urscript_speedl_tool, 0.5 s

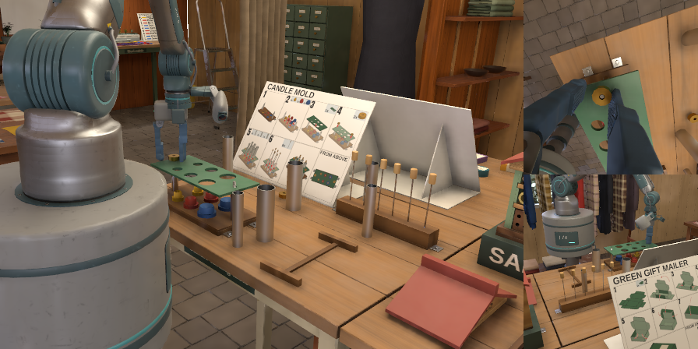R -209 408 1293, 0 100 -1, 99 0 16, 40. Base. Camera 522, 1 33 94, 100 -3 0

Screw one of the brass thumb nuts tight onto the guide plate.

speedl(in_tool([0.030, -0.010, -0.001, 0.00, 0.00, -1.98]), a=5)
rq_move(142)
set_base([0.000, 0.000, 0.000])
